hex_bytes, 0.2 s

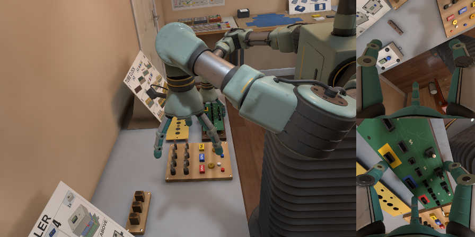R 68 689 1073, -1 100 0, 44 0 -90, 119, tips 0 -70 148, 61 34 147, -56 29 148. L -21 398 514, 0 100 0, 5 0 100, 142, tips 0 82 147, 71 -41 147, -71 -41 147. Base. Camera 732, -6 54 84, 99 11 0

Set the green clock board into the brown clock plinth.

80380382D800800800436800800800800800800800800800800800800800800800000800800800800800800800800800800800800
